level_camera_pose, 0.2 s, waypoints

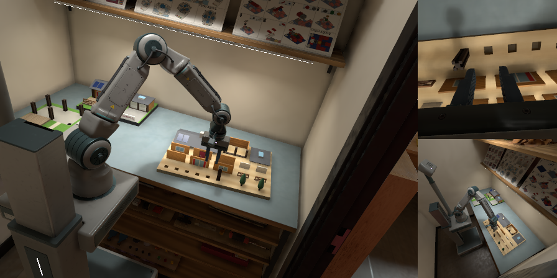R 127 742 963, 0 100 0, -98 0 21, 33. Base. Camera 854, 8 55 83, 99 -15 0
R532685491500600500402500521033 B500500500

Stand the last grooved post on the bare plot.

R540687488500600500402500521033
